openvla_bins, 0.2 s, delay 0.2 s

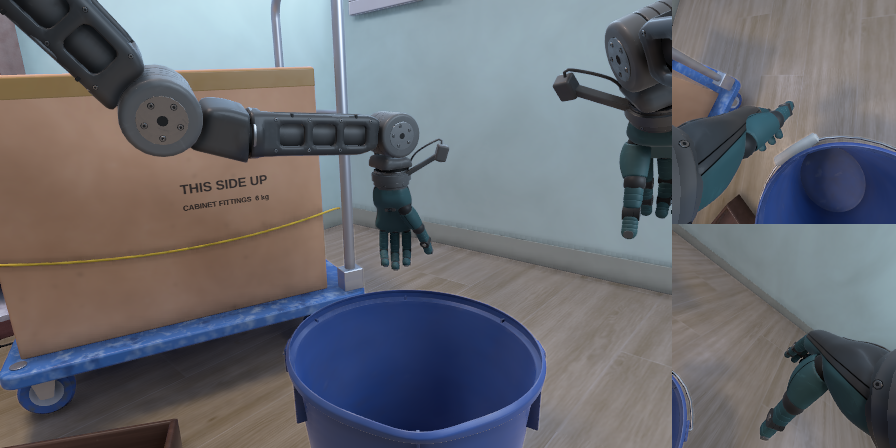R 373 -8 559, 5 96 27, 69 -23 68, 96, tips 15 -12 123, 21 106 124, 4 106 125, -13 107 122. L 113 71 781, -1 95 -33, -11 -32 -94, 0, tips 65 -96 80, 23 -81 105, 4 -84 111, -13 -79 106. Camera 645, -5 -96 -27

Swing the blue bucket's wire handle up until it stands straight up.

128 128 128 128 128 128 255 128 128 128 128 128 128 128 128 128 128 128 128 130 149 134 128 128 128 0 128 128 128 128 128 128 128 128 128 128 128 128
